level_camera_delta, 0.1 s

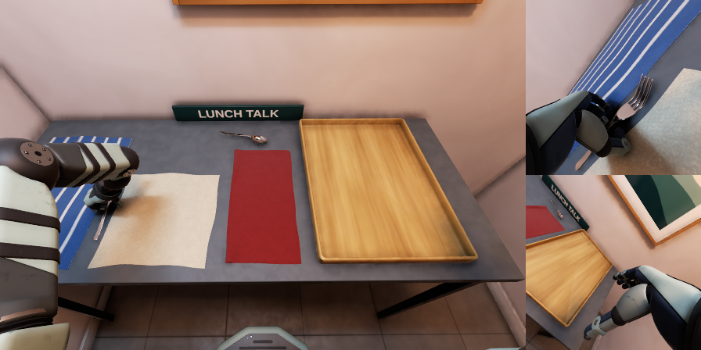R 447 254 200, 0 100 0, 0 0 100, 81, tips 13 -10 103, 18 89 104, 3 90 105, -11 90 102. L -468 655 383, -4 100 1, 100 4 -1, 17, tips 13 -19 89, 14 -61 91, 5 -37 62, -8 -33 55. Base. Head 0 53. Camera 652, 0 79 61, 100 0 0

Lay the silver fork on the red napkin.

R499499501500500500500 L499502500499500500495t501497502i500504501m500500500r500500500 B500500500
